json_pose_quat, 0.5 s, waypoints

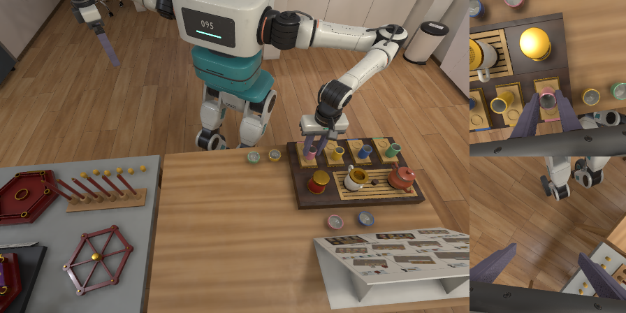R 325 -326 301, 0 0 -100, 51 86 0, 128. L 267 466 107, 0 0 -100, 51 -86 0, 33. Base. Camera 793 468 783, -47 -29 -83, -48 88 -3
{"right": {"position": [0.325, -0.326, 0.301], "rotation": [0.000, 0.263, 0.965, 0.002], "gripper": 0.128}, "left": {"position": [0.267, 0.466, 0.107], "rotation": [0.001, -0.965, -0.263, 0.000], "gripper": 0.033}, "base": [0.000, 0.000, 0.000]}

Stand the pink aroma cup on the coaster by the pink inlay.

{"left": {"position": [0.266, 0.466, 0.102], "gripper": 0.000}}
